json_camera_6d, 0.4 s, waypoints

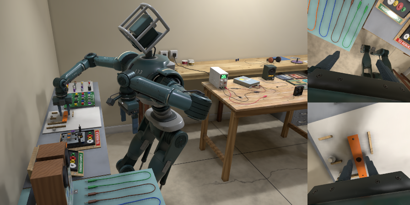R -569 71 1564, 0 91 42, 97 -10 22, 37. L -107 94 1057, 0 91 42, -49 -36 79, 110. Base. Camera 755, 0 -91 -41
{"right": {"position": [-0.569, 0.071, 1.564], "rotation": [-0.241, -0.412, 0.879, 0.971, -0.099, 0.220], "gripper": 0.037}, "left": {"position": [-0.107, 0.094, 1.057], "rotation": [-0.870, 0.205, -0.448, -0.493, -0.363, 0.791], "gripper": 0.110}, "base": [0.000, 0.000, 0.000]}

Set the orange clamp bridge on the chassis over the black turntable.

{"right": {"position": [-0.568, 0.080, 1.569], "rotation": [-0.248, -0.416, 0.875, 0.969, -0.109, 0.223], "gripper": 0.037}, "left": {"position": [-0.107, 0.094, 1.057], "rotation": [-0.870, 0.205, -0.448, -0.493, -0.363, 0.791], "gripper": 0.110}, "base": [0.000, 0.000, 0.000]}
